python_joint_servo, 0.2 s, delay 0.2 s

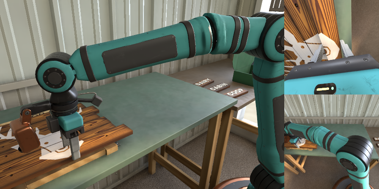R joints -60 14 89 0 78 -29, 424 637 907, 0 0 -100, -100 1 0, 54. Camera -56 783 1277, 70 -59 -40, -64 -77 1
arm.servo_j([-1.052, 0.239, 1.547, 0.001, 1.353, -0.513])
arm.gripper.move(0.054)

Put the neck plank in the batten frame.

arm.servo_j([-1.050, 0.237, 1.551, 0.001, 1.351, -0.524])
arm.gripper.move(0.042)
